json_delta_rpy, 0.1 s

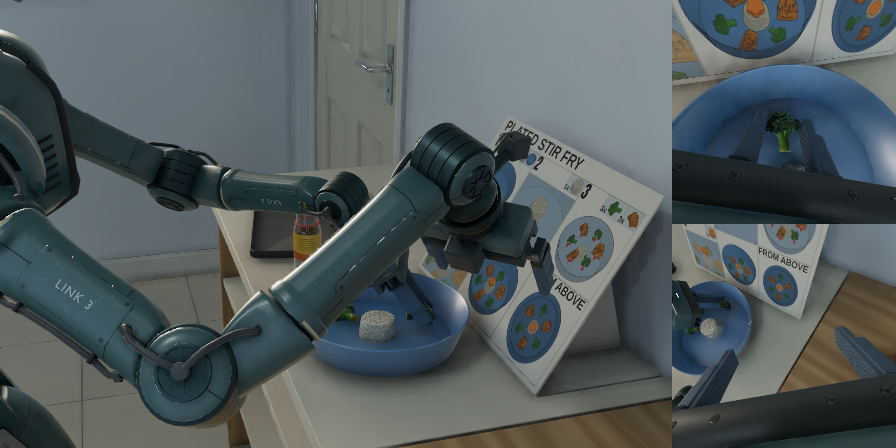R 604 -301 220, 47 44 -76, 67 -74 -1, 110. L 632 -44 37, 53 -25 -81, -41 -91 1, 37. Base. Camera 193 -1068 611, 27 89 -37, 96 -28 1

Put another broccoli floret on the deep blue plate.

{"left": {"position": {"x": 0.0, "y": 0.1, "z": -2.9}, "grip": 0.45}}
